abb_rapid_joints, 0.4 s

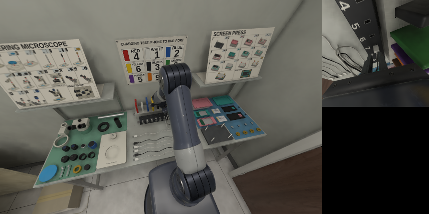R joints -6 49 88 -37 44 125, 550 -44 85, 13 -41 -90, 99 0 14, 18. Torso joints 538. Base. Head -12 48. Camera 18 137 762, 65 -14 -74, -21 -98 0
MoveAbsJ [-5.8,49.2,87.9,-37.3,43.7,124.9], vmax, fine, tool0;
g_MoveTo 18.0;
Set_torso [538.2];
Set_base [0.0,0.0,0.0];
Set_head [-12.0,48.1];

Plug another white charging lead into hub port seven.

MoveAbsJ [-5.6,51.4,86.5,-37.9,43.0,125.6], vmax, fine, tool0;
Set_base [0.1,-0.1,0.0];
Set_head [-12.1,48.1];
